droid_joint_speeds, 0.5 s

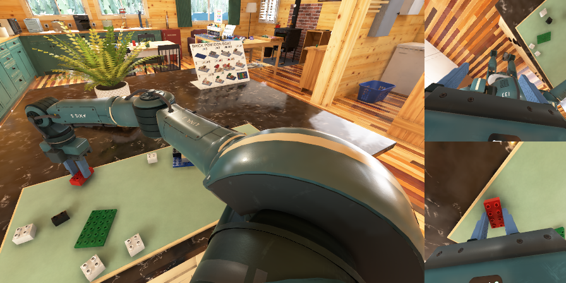R joints 87 27 -93 46 -89 85 90, 625 -280 41, 0 0 -100, -95 -31 0, 31. L joints 163 29 -114 81 -31 115 -128, 313 164 487, 0 0 -100, 0 -100 0, 110. Torso joints 433. Base. Head -64 35. Camera 69 -79 458, 36 -73 -57, -90 -44 0

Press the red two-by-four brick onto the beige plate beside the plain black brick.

[0.19, 0.59, -0.02, 0.70, 0.04, 0.13, -0.04, 1.00, 0.00, 0.00, 0.00, 0.01, 0.00, -0.01, 0.00, 0.00, 0.002, 0.000, 0.000, 0.000, 0.00, 0.00]
